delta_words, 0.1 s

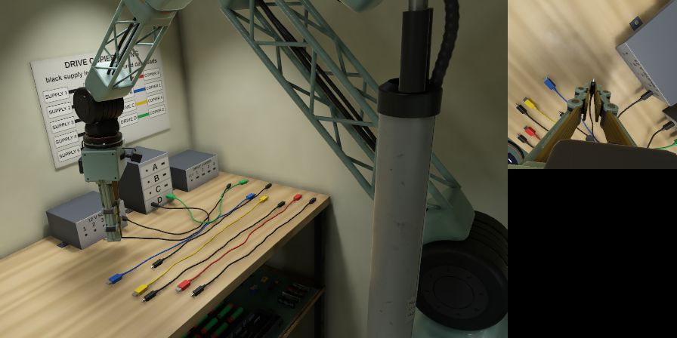R -392 542 971, -6 100 -2, -12 1 99, 10. Base. Camera 613, -2 37 93, 100 5 0

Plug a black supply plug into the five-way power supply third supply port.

R left 4 down 1 away 14 tipaway 1 cw 16 close 9 B500500500
